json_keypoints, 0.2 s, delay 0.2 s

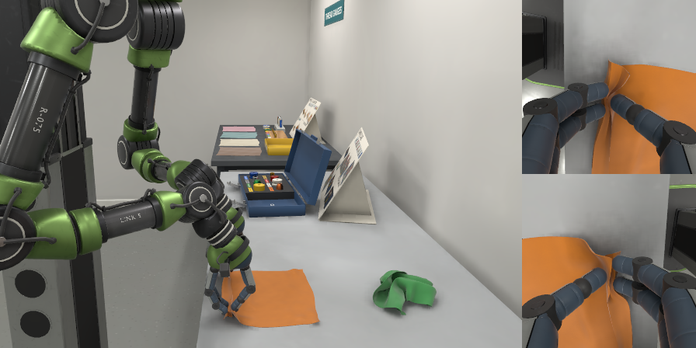R 287 -110 851, 0 0 -100, -100 -4 0, 5, tips 0 -11 144, 12 11 146, -12 11 146. L 265 75 851, 0 0 -100, 99 10 0, 3, tips 0 10 144, 12 -9 145, -12 -10 145. Base. Camera 355 -984 1351, -1 97 -24, 100 1 1
{"right": {"points": [287.3, -110.9, 971.4, 299.9, -109.9, 851.4, 275.0, -111.0, 851.4], "thumb": [0.0, -10.8, 144.2], "index": [11.5, 11.5, 145.6], "middle": [-11.5, 10.8, 145.9]}, "left": {"points": [264.9, 75.6, 970.8, 276.1, 76.4, 850.7, 253.6, 74.1, 850.8], "thumb": [0.0, 10.2, 143.6], "index": [11.5, -9.0, 145.1], "middle": [-11.5, -10.1, 145.3]}, "base": [0.0, 0.0, 0.000]}

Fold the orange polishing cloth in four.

{"right": {"points": [287.9, -111.0, 984.2, 314.7, -109.4, 864.2, 261.1, -111.8, 864.2], "thumb": [0.0, -25.5, 145.3], "index": [11.5, 24.6, 146.2], "middle": [-11.5, 24.8, 146.4]}, "left": {"points": [264.8, 75.6, 984.6, 291.5, 78.0, 864.6, 237.8, 72.5, 864.7], "thumb": [0.0, 26.0, 145.7], "index": [11.5, -24.7, 146.7], "middle": [-11.5, -25.1, 146.3]}, "base": [0.0, 0.1, 0.000]}
